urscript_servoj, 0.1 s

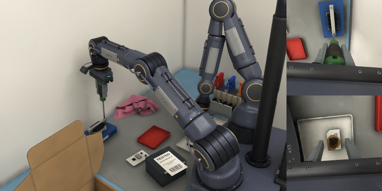R joints -14 33 -5 145 -12 0 119, 265 -94 48, 4 31 -95, 99 -12 0, 50. L joints -26 67 -21 31 -3 86 -88, 657 39 217, 6 3 -100, 96 -26 5, 31. Torso joints 578. Base. Camera -202 952 939, 49 -70 -52, -83 -55 -5
servoj([-0.2430, 0.5822, -0.0859, 2.5275, -0.2148, -0.0019, 2.0709]) # right
rq_move(139) # right
servoj([-0.4482, 1.1697, -0.3646, 0.5474, -0.0486, 1.4958, -1.5442]) # left
rq_move(182) # left
set_torso([0.578])
set_base([0.000, 0.000, 0.0000])

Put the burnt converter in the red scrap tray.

servoj([-0.2441, 0.6053, -0.0920, 2.5283, -0.2145, -0.0262, 2.0679]) # right
servoj([-0.4477, 1.1707, -0.3640, 0.5351, -0.0493, 1.5059, -1.5452]) # left
rq_move(255) # left
set_base([0.000, 0.000, 0.0003])
